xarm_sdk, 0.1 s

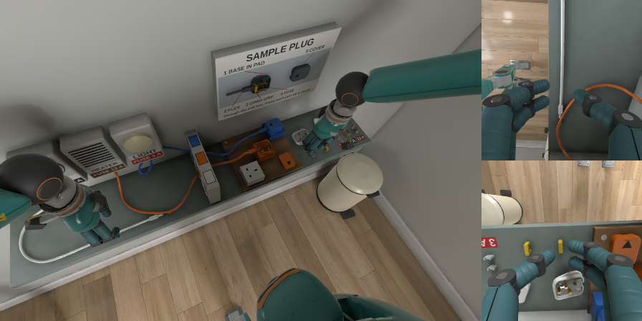R 468 -279 45, -1 1 -100, -8 100 1, 15, tips 0 -17 145, 12 15 146, -12 16 146. L 430 304 89, -1 0 -100, 100 6 -1, 30, tips 0 24 146, 12 -23 147, -12 -23 147. Base. Camera 212 94 633, 43 -21 -88, -35 -93 5
right.set_servo_cartesian([467.8, -278.6, 44.9, 179.5, -0.4, -175.5])
right.set_gripper_position(104)
right.move_thumb(0.0, -17.1, 145.4)
right.move_index(11.5, 15.3, 146.3)
right.move_middle(-11.5, 15.7, 146.5)
left.set_servo_cartesian([430.0, 303.5, 89.3, -179.7, 0.0, 93.3])
left.set_gripper_position(200)
left.move_thumb(0.0, 23.7, 145.6)
left.move_index(11.5, -22.9, 146.7)
left.move_middle(-11.5, -23.0, 146.7)
base.move(0.0, 0.0, 0.0)

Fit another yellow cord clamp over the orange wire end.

right.set_servo_cartesian([468.7, -278.8, 30.4, 179.9, -0.2, -175.5])
right.set_gripper_position(109)
right.move_thumb(0.0, -16.9, 144.9)
right.move_index(11.5, 15.7, 146.4)
right.move_middle(-11.5, 15.6, 146.3)
left.set_servo_cartesian([430.3, 303.4, 89.0, -179.6, 0.0, 93.3])
left.set_gripper_position(198)
left.move_thumb(0.0, 23.8, 145.5)
left.move_index(11.5, -22.5, 146.6)
left.move_middle(-11.5, -22.6, 146.7)
